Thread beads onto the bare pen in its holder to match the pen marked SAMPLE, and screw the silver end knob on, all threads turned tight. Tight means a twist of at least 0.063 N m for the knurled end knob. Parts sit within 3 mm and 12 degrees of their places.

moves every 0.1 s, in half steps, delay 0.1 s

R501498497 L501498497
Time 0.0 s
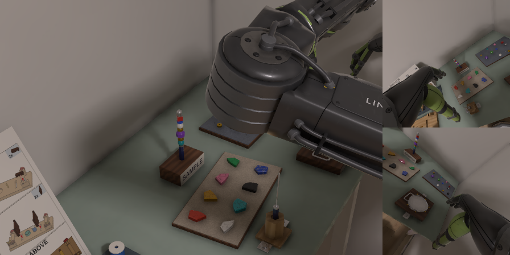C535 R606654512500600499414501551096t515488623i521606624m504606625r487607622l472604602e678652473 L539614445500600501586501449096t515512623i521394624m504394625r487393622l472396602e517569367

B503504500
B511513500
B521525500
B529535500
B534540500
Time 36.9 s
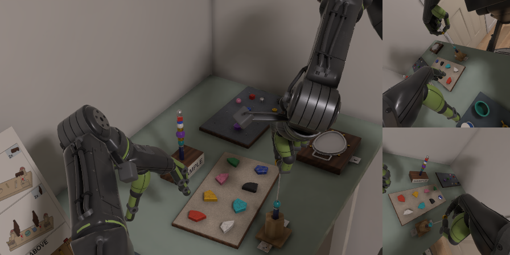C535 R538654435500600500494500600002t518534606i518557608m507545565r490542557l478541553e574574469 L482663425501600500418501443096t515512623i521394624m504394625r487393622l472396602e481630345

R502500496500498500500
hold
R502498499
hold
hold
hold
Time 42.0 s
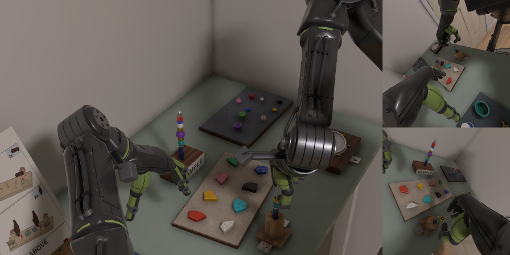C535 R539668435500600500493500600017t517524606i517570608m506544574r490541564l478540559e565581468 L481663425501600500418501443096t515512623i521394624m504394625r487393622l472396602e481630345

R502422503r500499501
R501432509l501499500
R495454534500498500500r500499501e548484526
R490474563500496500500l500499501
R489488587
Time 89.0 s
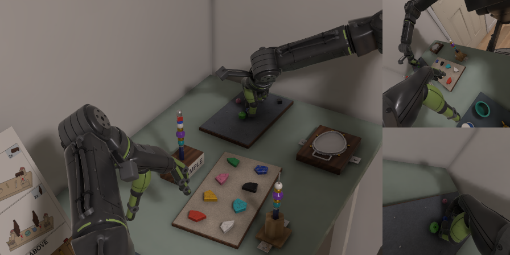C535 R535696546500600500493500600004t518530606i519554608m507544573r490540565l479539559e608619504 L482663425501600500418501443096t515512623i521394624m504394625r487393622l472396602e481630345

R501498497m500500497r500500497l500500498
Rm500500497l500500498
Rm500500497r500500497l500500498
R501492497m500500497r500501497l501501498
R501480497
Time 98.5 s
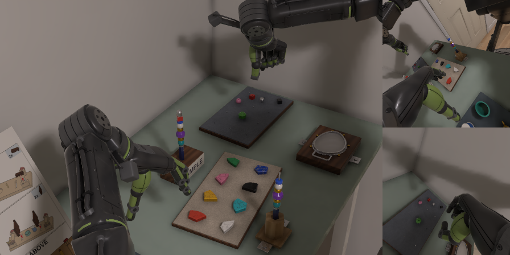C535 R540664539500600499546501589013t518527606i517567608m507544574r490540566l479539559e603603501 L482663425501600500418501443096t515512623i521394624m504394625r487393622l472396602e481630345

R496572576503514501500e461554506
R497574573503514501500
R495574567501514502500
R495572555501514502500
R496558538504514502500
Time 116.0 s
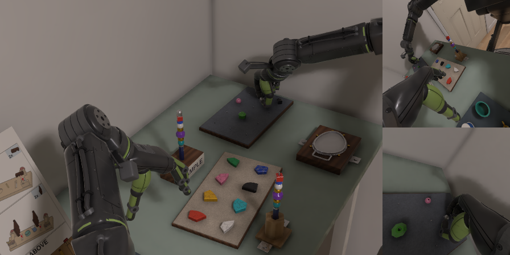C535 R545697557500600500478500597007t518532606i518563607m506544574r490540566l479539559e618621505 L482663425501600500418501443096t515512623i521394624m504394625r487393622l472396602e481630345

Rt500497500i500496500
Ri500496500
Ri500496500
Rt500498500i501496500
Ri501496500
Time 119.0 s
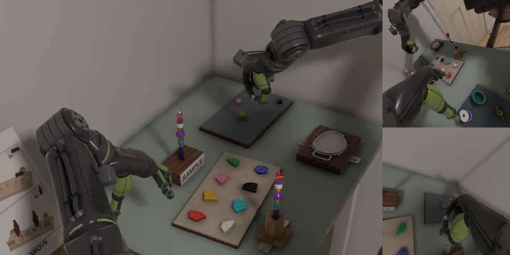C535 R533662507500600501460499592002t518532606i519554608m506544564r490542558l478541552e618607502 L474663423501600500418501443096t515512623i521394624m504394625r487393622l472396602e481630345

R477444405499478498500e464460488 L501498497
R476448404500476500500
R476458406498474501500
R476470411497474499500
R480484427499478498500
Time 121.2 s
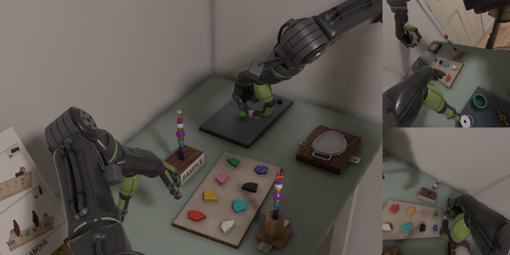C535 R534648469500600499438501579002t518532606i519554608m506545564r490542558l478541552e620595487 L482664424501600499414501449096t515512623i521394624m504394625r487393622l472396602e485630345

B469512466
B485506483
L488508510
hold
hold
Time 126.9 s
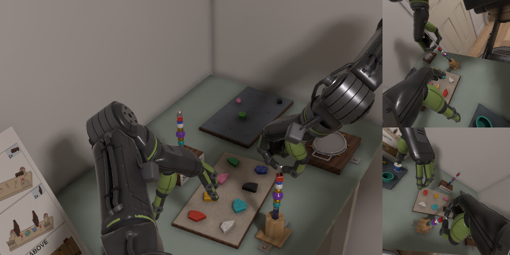C535 R538657436500600499432501573002t518532606i520554607m506544564r489542558l478541552e608592472 L494663423501600500410501456096t515512623i521394624m504394625r487393622l472396602e490630346

R502498499506500498500
R501496497511500495500
R500496496516500492500
R500496496519500488500
R501496497519500488500
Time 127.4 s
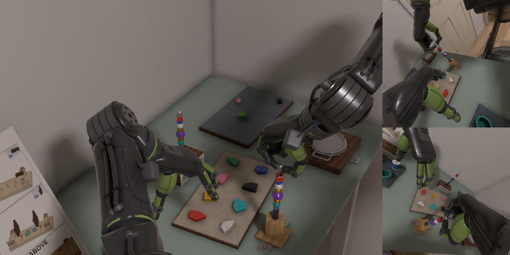C535 R538657436505600508432497573002t518532606i520554607m506544564r489542558l478541552e602589468 L494663423501600500410501456096t515512623i521394624m504394625r487393622l472396602e490630346

R501498497516500492500
R502498499510500496500
hold
hold
hold
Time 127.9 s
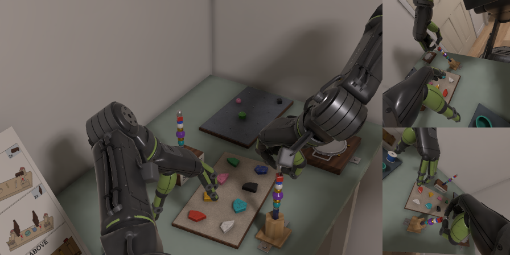C535 R538657436510598517432494573002t518532606i520554607m506544564r489542558l478541552e599588466 L494663423501600500410501456096t515512623i521394624m504394625r487393622l472396602e490630346

hold
R502500499
R503504501
R503504501
R503504501
R502504499
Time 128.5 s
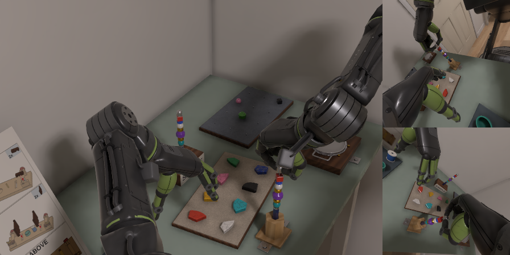C535 R538658437510598517432494573002t518532606i520554607m506544564r489542558l478541552e599588466 L494663423501600500410501456096t515512623i521394624m504394625r487393622l472396602e490630346

R502504499
R502502499
R502502499
R502502499
R502504499
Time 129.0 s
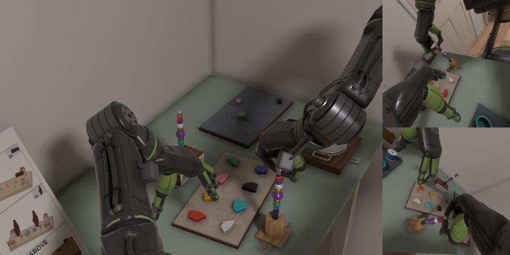C535 R538659437510598517432494573002t518532606i520554608m506544564r489542558l478541552e598589466 L494663423501600500410501456096t515512623i521394624m504394625r487393622l472396602e490630346

hold
hold
R504500500499526498500
R504500500499554498500e459494469
R505500497499578498500e448482448
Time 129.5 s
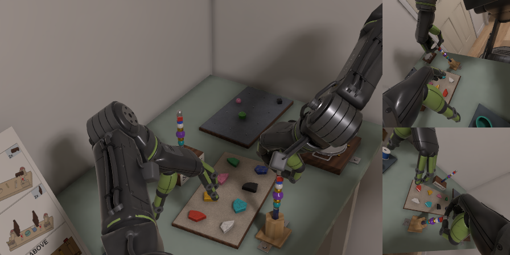C535 R539659437513598515442495581002t518532606i520554607m506544564r489542558l478541552e597589465 L494663423501600500410501456096t515512623i521394624m504394625r487393622l472396602e490630346

R505500497502594499500e445480440
R507500496502602499500e446492445
R507500496501604497500e455494448
R507500496499604498500e463498457
R504500495500604500500e470500464
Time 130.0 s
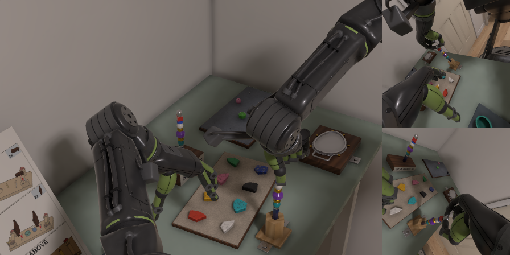C535 R540659435520598498535495593002t518532606i520554607m506544564r489542558l478541552e582585449 L494663423501600500410501456096t515512623i521394624m504394625r487393622l472396602e490630346

R504500495500604500500t502501499i500496498
R504500495499600498500e483520496
R502500496499584498500
R502500496499566498500e495490482
R503500498499538498500e497478473
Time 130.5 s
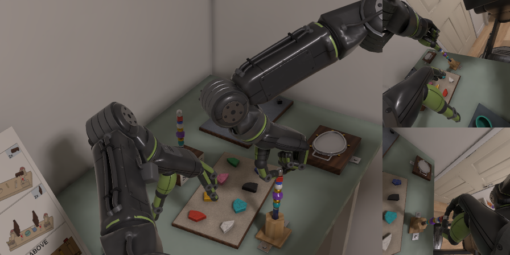C535 R540660434513598485591494542002t519532606i520553607m506544564r489542558l478541552e578588448 L494663423501600500410501456096t515512623i521394624m504394625r487393622l472396602e490630346

R502498499
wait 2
Rt500501500i500497499
Ri500499500
R503498501t500499500i500501500
Rt500496500i500503500
Rt500494500i500505499
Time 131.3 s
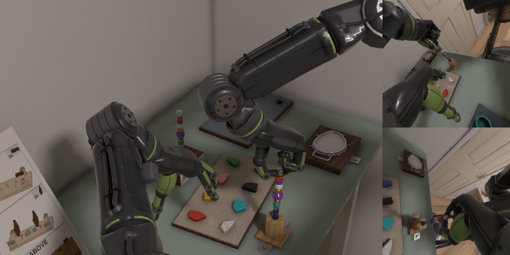C535 R540659433512598483595494532003t519532606i519554608m506544564r489542558l478541552e578585444 L494663423501600500410501456096t515512623i521394624m504394625r487393622l472396602e489630346

Rt499491501i499513500m500499504r500498503l500499503
Rt498496500i498511500m500499507r500499505
Rt499501500i498507501m500499507
R503496498501500502500m500500506r500500504l501498503
R502492499502500503500t500503500l501499503
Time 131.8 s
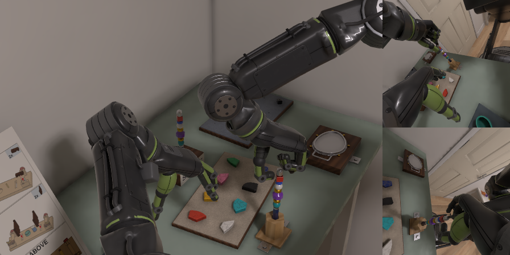C535 R540659434512598483595494532016t517524606i518567607m506543570r490541562l478540555e578585444 L494663423501600500410501456096t515512623i521394624m504394625r487393622l472396602e489630346

R503486501505500504500
R501478502509500506500m500500501r500500502e507476481
R499474503513500509500l500500502e510464467
R499472503515500512500e510460463
R501476502515500512500e511464465
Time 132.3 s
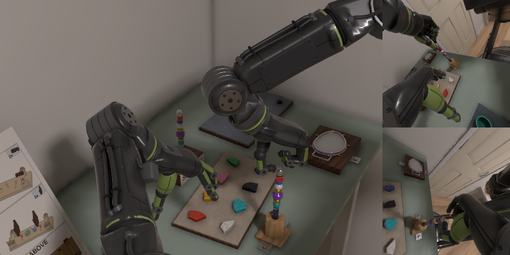C535 R539655434506599491595497532013t517527606i517567608m506543574r490541565l478538559e581577438 L494663423501600500410501456096t515512623i521394624m504394625r487393622l472396602e489630346

R501480502513500509500e508472469
R499486503509500506500e505482475
R501492502505500504500l501501500
R503496501
hold
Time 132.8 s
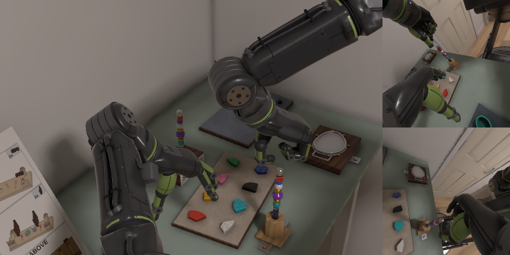C535 R538651435499600500595501532013t517527606i517567608m506543574r490541566l479539559e582572433 L494663423501600500410501456096t515512623i521394624m504394625r487393622l472396602e490630346

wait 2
Rt500497504i500504505m500500504
Rt500487514i500516515m499502521
Rt500473518i502529517m498523543
Rt499467513i503530511m500555546
Rt499474504i505522502m501555530
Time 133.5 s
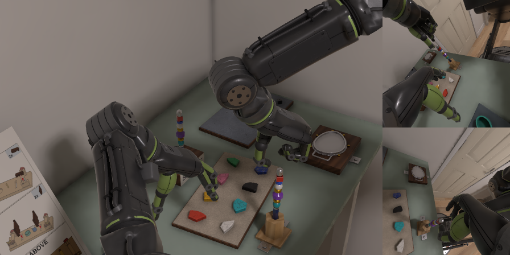C535 R538651435499600500595501532034t518515620i517583623m505545596r490541566l479539559e582572433 L494663423501600500410501456096t515512623i521394624m504394625r487393622l472396602e490630346

Rt498487499i505510499m502538510
Rt498494498i504504499m501519500
hold
hold
R504498500500472500500t500509501i500495501m500495499e505506518
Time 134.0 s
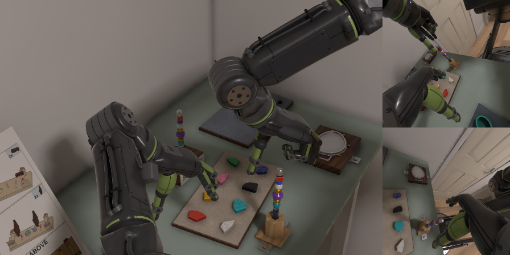C535 R538651435499600500595501532096t515488623i524606624m506606626r490541566l479539559e582572433 L494663423501600500410501456096t515512623i521394624m504394625r487393622l472396602e490630346

R504498500500444500500t500517501i500488501m500488499e512510537
R503500501499420503500t500516501i500487501m500489500
R503500501499402503500t500512500i500489500m500488500
R504496500501396502500t500514500i500489500m500488500
R504496500501394502500t500515500i500489500m500488500e544496550
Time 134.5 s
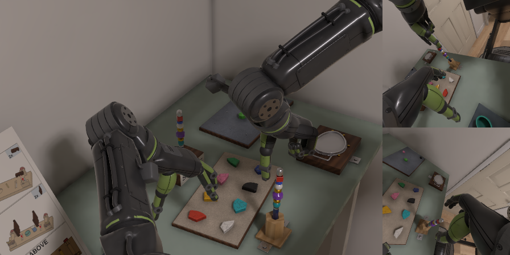C535 R538651435500600499555501584070t515506624i524591626m506592625r490541566l479539559e590570440 L494663423501600500410501456096t515512623i521394624m504394625r487393622l472396602e489630346

R503498501500394500500t500514500i500489500m500488500e548516576
R502500503500396500500t500511500i500489500m500488500e554526581
R502498503499396503500t500509500i500488500m500488500
R503496501499394503500t500508500i500487500m500488500
R504496500501394502500t500502499i500497499m500498499e582532569
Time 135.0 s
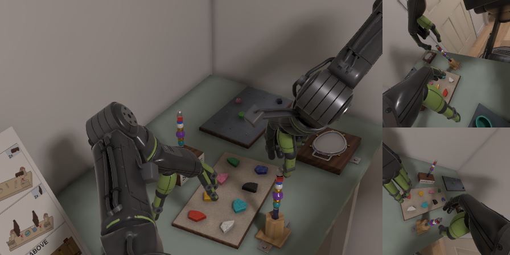C535 R538651435501600499469501595036t515524624i524575626m506574625r490541566l479539559e602574456 L494663423501600500410501456096t515512623i521394624m504394625r487393622l472396602e490630346

R503498501501396502500t501515496i499492498m500492498r500500498l500500498
R501500502498400501500t500502499i500497499m500498499r500499500l500499500e578552562
R501500502498402501500t501514496i499490498m500491498r500500499l500500499
R500498500499410503500t500494502i500501501m500500501r500500501l500500501
R500496500499418503500t500502500i500500501m500499500
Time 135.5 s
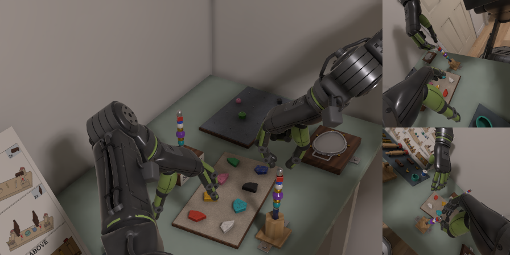C535 R539651436501600500402501520011t516536622i523562624m506564623r490540565l479539559e626589475 L494663423501600500410501456096t515512623i521394624m504394625r487393622l472396602e490630346

R500498500500420500500t499492502i501504501m500503501
R500498500500420500500t500506498i500496499m500496499r500500499l500500499e499572529
R500498500500420500500t500495501i500501500m500500501r500500501l500500501e483592530
R498498501500412500500e463602524
R500498500500402500500t500494502i500502501
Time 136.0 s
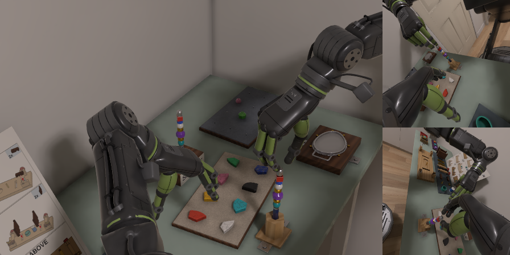C535 R539651436501600501415501447015t515533623i523563625m506563624r490541566l478539559e624609482 L494663423501600500410501456096t515512623i521394624m504394625r487393622l472396602e490630346

R500498500500396500500l501500500
R501498497499392503500
R500498496501392502500
R500498496501392502500e406500465
R500498496502392499500
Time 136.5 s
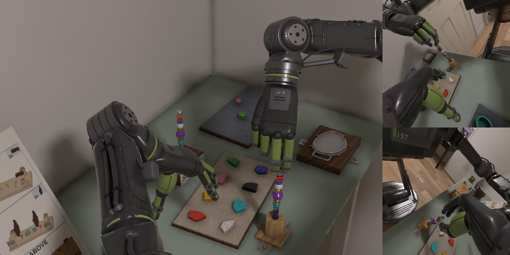C535 R538651436500600500487500401021t515529624i523565625m506564625r490541566l479539560e608618480 L494663423501600500410501456096t515512623i521394624m504394625r487393622l472396602e489630346

R501498497503394501500e413490453
R501500497503404501500e428478454
R502500499503420501500e447458458
R502502499504446500500e468460468
R501506497503476501500
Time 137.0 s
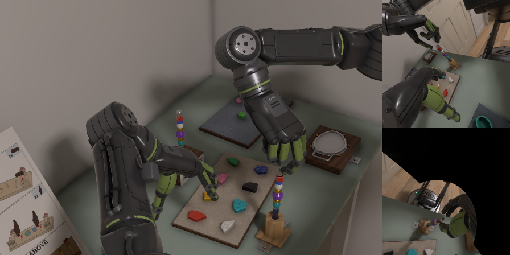C535 R538651435500600499574500432021t515529624i523565625m506564625r490541566l479539560e588611468 L494663423501600500410501456096t515512623i521394624m504394625r487393622l472396602e489630346

R502514499e494490494
R503518501e499492498
R502514499e499496498
R502510499
R502504499
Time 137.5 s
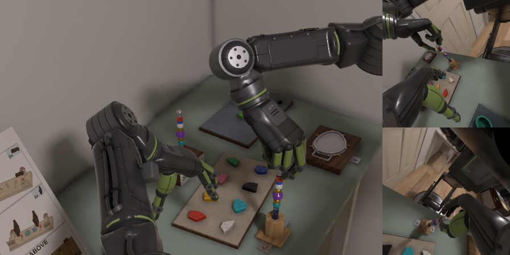C535 R538655435500600500577501437021t515529624i523565625m506564625r490541566l479539560e587610468 L494663423501600500410501456096t515512623i521394624m504394625r487393622l472396602e489630346

hold
R502500499
hold
hold
Rt500505500i500495500m500496500
hold
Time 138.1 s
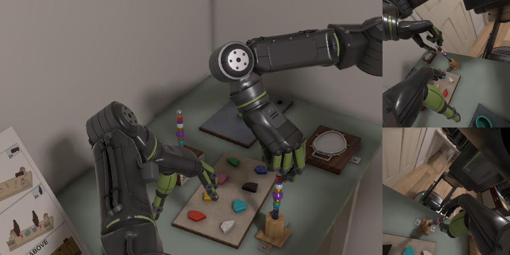C535 R538656435499600500577501437021t515529624i523565625m506564625r490541566l479539560e587610468 L494663423501600500410501456096t515512623i521394624m504394625r487393622l472396602e489630346

Rt500505500i500495500m500495500
Rt500504500i500495500m500495500
Rt500504500i500496500m500495500
Rt500503499i500498499m500499499
Rt501511496i499495498m500496498r500500498l500500498
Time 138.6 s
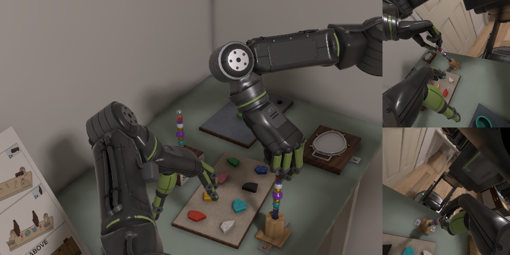C535 R538656435499600500577501437007t515535625i523557626m506558625r490541566l479539560e587610468 L494663423501600500410501456096t515512623i521394624m504394625r487393622l472396602e489630346

Rt501513495i499495498m500495497r500500497
R504498500500512500500t500509497i499496499l501500497
R504498500500538500500t500511496i499495498m499492496r500500497
R503496501500564500500t500512496i499495498r500500497l501501497e539498527
R503496501500586500500t501513495m499491496
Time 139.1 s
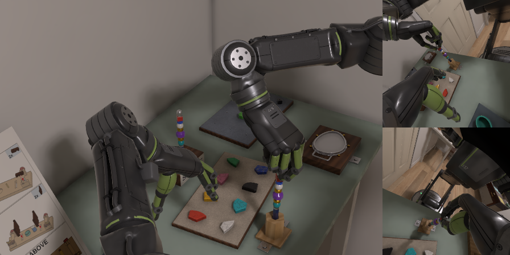C535 R538656435500600501564501423002t515538623i523554624m506558625r490541563l479539557e592610471 L494663423501600500410501456096t515512623i521394624m504394625r487393622l472396602e489630346

R503496501500598500500r500500497l500500498e575492540
R503496501498602501500t501514495m500490496l500500498
R504496500498602501500t501516494i499495498m500489495r500501497l500500498e587486532
R502496499500602500500l500501498
R502498499500602500500i499494498m499488495r500501497l500501498e580468513
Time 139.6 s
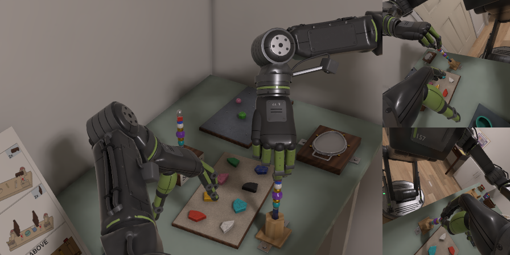C535 R538656435501600501478501402001t516539623i523553624m507558625r490541559l479540553e614607480 L494663423501600500410501456096t515512623i521394624m504394625r487393622l472396602e489630346

R502498499498600501500i499495498r500501498
R503498498498594501500t501514495i499496499m498489495l500501499
R502498496500584500500t500513495i499497499m499490495r500501499l500501499e539436482
R501498497500576500500r500501499e522418467
R501498497500572500500t500511496
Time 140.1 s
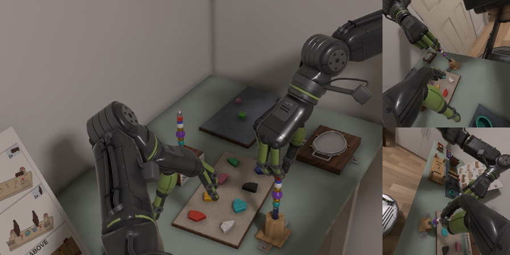C535 R538656435501600500412501453001t516539623i523553624m506558625r490542556l478542551e627591476 L494663423501600500410501456096t515512623i521394624m504394625r487393622l472396602e490630346

R503498498500570500500t499508497i500498499m499492496
R503500498500568500500t499506498i500499500m499493497e486444464
R503500501499572498500t499505498e475480483
R503500501499582498500t499506498e459496491
R503500501502588499500t499508498i500497499m500492497
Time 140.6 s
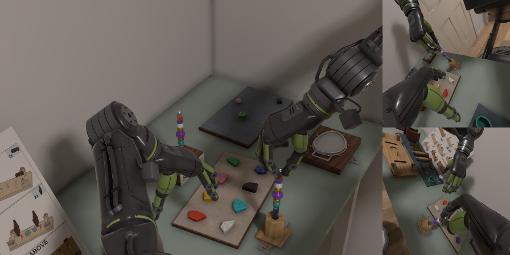C535 R539656435501600499402501518002t516539623i523554625m506558625r490543556l478542551e623580469 L494663423501600500410501456096t515512623i521394624m504394625r487393622l472396602e490630346

R503500501502594499500t499510497i499496498m500492496
R503500501500600500500m500492496
R503500501499604498500t501507497i499498499m500496498e419466429
R504500502501604497500t501508497
R506498501501602497500e422506452
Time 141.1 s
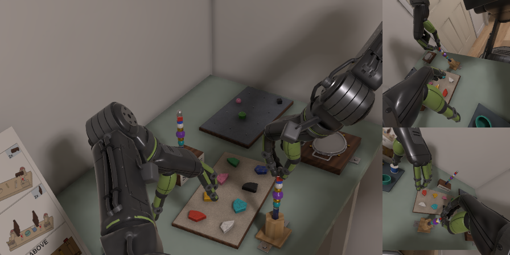C535 R538656435500600499445501584001t515539624i523553624m506557624r490543556l478542551e607572457 L494663423501600500410501456096t515512623i521394624m504394625r487393622l472396602e490630346

R504498500500602500500t501510497i499497499m500494498e424538485
R504500502500602500500t501512495i499496498m500493497
R504500502499596498500t500512496
R504498500501582497500t500511496i499498499m500495498e462508467
R504498500501560497500t500512496m499494498
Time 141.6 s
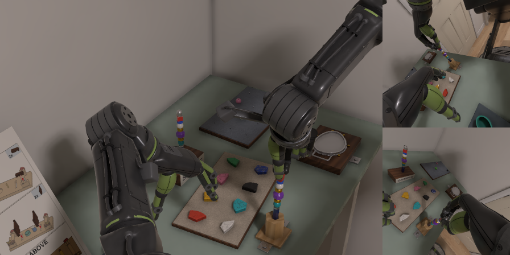C535 R538656435499600499535501594001t516538623i523553624m506556625r490543556l478542551e589577449 L493663423501600500410501456096t515512623i521394624m504394625r487393622l472396602e490630346

R504498500500530500500i499497499
R506498501498510501500
Rm500494497
Rt501511496
Rt501510496i499497499
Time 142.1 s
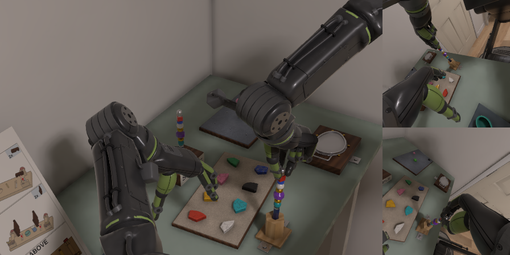C535 R538656435500600500561500580001t516539623i523553624m505556625r490543556l478542551e585578446 L494663423501600500410501456096t515512623i521394624m504394625r487393622l472396602e490630346

R503498501500496500500t500509497m500495498
R503498501500494500500t500504499i500501500m501499499r500499502l501499502
R503498501498486501500t499495500i500507501m501505500r500499503l501498505
R504498502498462501500t499491501i501510501m501507500r500499506l501497506
R504500502498436501500t499490501i501510501m500507500r500499505l500499507
